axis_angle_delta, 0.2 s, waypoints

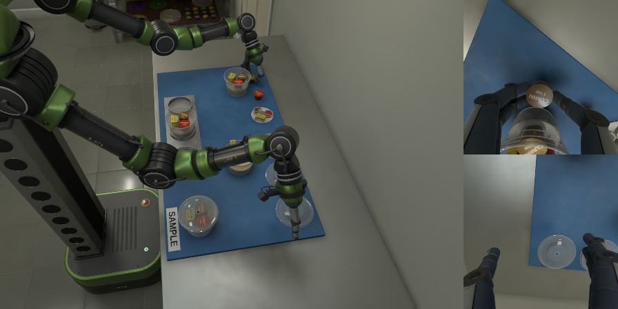R 665 -420 149, 0 0 -100, -20 98 0, 126, tips 0 -75 146, 12 74 147, -12 74 147. L 738 313 44, 0 0 -100, 50 -86 0, 32, tips 0 24 145, 12 -25 146, -12 -24 146. Base. Camera 425 -849 985, 12 61 -78, 99 -17 2

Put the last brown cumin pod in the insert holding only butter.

right position: 0.0 0.0 0.0; rotation: 0.35 -0.83 0.44 0.5; thumb: 0.0 0.0 0.0; index: 0.0 0.0 0.0; middle: 0.0 0.0 0.0
left position: -0.1 -1.4 10.1; rotation: 0.99 0.16 -0.03 0.5; gripper: 1.7; thumb: 0.0 -0.7 -0.2; index: 0.0 0.7 -0.2; middle: 0.0 0.6 -0.2
base: 0.0 0.0 0.0
